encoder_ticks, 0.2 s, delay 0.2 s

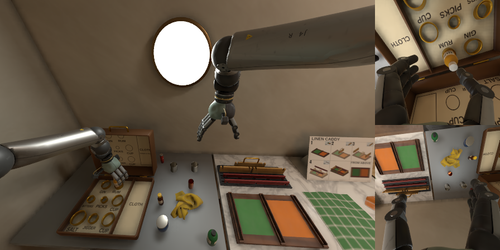R joints 139 12 -126 87 -71 49 68, 552 -91 479, 0 0 -100, 0 100 0, 126, tips 0 -75 145, 23 74 147, 0 74 147, -23 74 147. L joints 94 53 -118 75 -65 10 -1, 571 442 137, 1 -3 -100, 41 91 -3, 80, tips 0 50 145, 23 -47 147, 0 -48 147, -23 -47 147. Torso joints 858. Base. Head 3 33. Camera 145 8 785, 84 5 -54, 6 -100 0
3631,2184,620,3037,1239,2602,2819,126,0,-75,145,23,74,147,0,74,147,-23,74,147,3120,2649,705,2900,1305,2164,2040,80,0,50,145,23,-47,147,0,-48,147,-23,-47,147,858,0,0,2048,2086,2419

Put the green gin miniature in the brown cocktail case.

3632,2181,619,3033,1237,2605,2817,126,0,-75,145,23,74,147,0,74,147,-23,74,147,3131,2645,735,3107,1280,2084,2237,79,0,50,145,23,-47,147,0,-47,147,-23,-48,147,856,0,0,2048,2086,2419
